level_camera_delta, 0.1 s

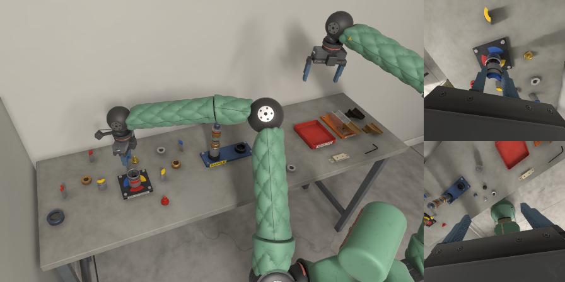R 457 621 1036, 0 100 0, 100 0 3, 110. L -274 922 847, 0 100 0, 13 0 99, 31. Base. Camera 1078, 5 69 73, 100 -7 0

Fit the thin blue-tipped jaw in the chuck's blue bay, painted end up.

R500500500 L500514500500500500490 B500500500
